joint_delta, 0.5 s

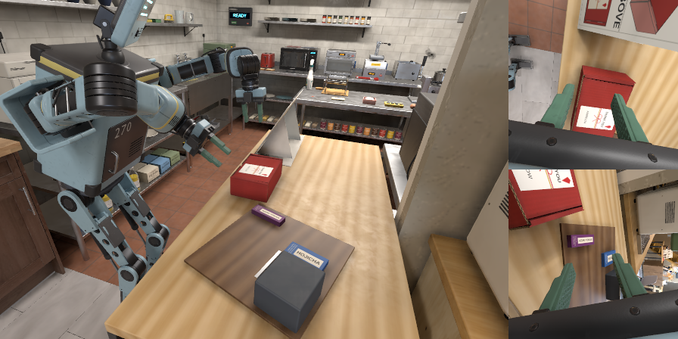R joints 133 25 -117 131 -137 89 31, 494 -112 180, 83 -11 -55, 54 -7 84, 50. L joints 129 37 -98 95 99 -88 -40, 533 185 222, 14 -2 -99, 98 -12 14, 50. Torso joints 458. Base. Camera 739 -872 559, -16 87 -47, 98 20 4

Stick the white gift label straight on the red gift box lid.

done
